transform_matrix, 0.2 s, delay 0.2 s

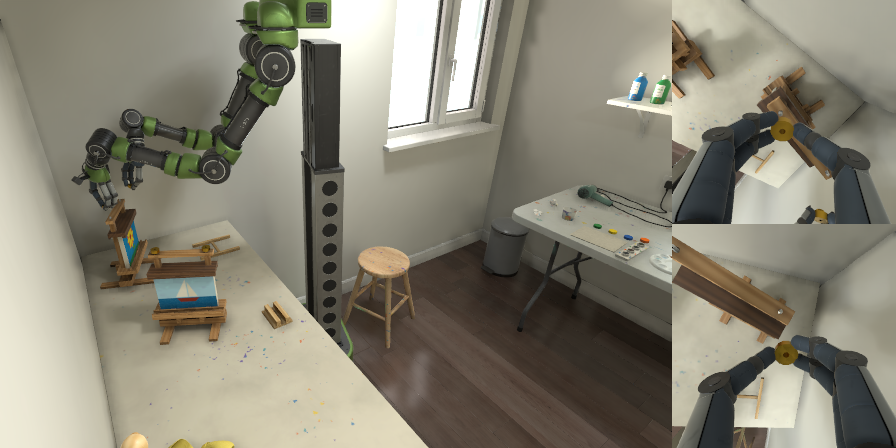R 611 -82 337, 33 -1 -95, 51 -84 18, 16, tips 0 -16 145, 12 16 146, -12 16 146. L 674 86 338, 0 0 -100, 72 -70 0, 16, tips 0 17 145, 12 -15 146, -12 -16 146. Base. Camera 284 1533 955, -26 -84 -47, -96 28 1
right matrix: 0.797 0.509 0.325 0.611 0.540 -0.841 -0.007 -0.082 0.270 0.182 -0.946 0.337; gripper: 0.016; thumb: 0.000 -0.016 0.145; index: 0.012 0.016 0.146; middle: -0.012 0.016 0.146
left matrix: 0.698 0.717 0.001 0.674 0.717 -0.698 -0.003 0.086 -0.001 0.003 -1.000 0.338; gripper: 0.016; thumb: 0.000 0.017 0.145; index: 0.012 -0.015 0.146; middle: -0.012 -0.016 0.146
base: 0.000 0.000 0.000

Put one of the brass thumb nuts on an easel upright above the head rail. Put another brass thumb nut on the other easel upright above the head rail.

right matrix: 0.949 0.315 0.029 0.659 0.315 -0.949 0.005 -0.061 0.029 0.004 -1.000 0.350; gripper: 0.001; thumb: 0.000 -0.008 0.142; index: 0.012 0.008 0.143; middle: -0.012 0.009 0.144
left matrix: 0.698 0.716 0.001 0.674 0.716 -0.698 -0.003 0.086 -0.002 0.003 -1.000 0.338; gripper: 0.001; thumb: 0.000 0.009 0.142; index: 0.012 -0.008 0.144; middle: -0.012 -0.009 0.144
